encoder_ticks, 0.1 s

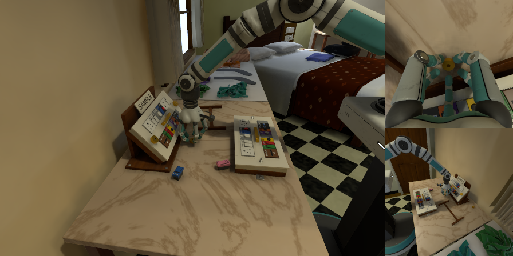R joints 13 55 76 0 48 -23, 686 -144 812, 0 0 -100, 99 17 0, 42, tips 0 -29 147, 28 -9 147, 17 23 146, -17 23 147, -27 -9 146. Torso joints 669. Base. Camera 541 583 1294, 17 -84 -51, -99 -17 -5
2197,2677,2917,2051,2595,1785,42,0,-29,147,28,-9,147,17,23,146,-17,23,147,-27,-9,146,669,0,0,2048

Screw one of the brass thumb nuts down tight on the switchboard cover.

2197,2691,2914,2051,2585,1784,42,0,-30,146,28,-9,147,17,23,146,-17,24,147,-27,-9,146,669,0,0,2048
